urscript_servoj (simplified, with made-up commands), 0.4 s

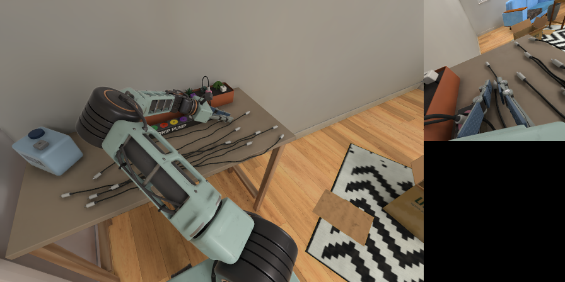R joints -31 64 -54 88 -16 44 -70, 580 -261 809, -2 -85 -53, -99 8 -9, 18. Torso joints 211. Base. Camera -7 100 1349, 63 -30 -71, -43 -90 0
servoj([-0.5463, 1.1247, -0.9391, 1.5364, -0.2858, 0.7729, -1.2300])
rq_move(222)
set_torso([0.211])
set_base([0.000, 0.000, 0.0000])

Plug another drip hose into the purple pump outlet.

servoj([-0.5393, 1.1418, -0.9298, 1.5272, -0.2817, 0.7679, -1.2186])
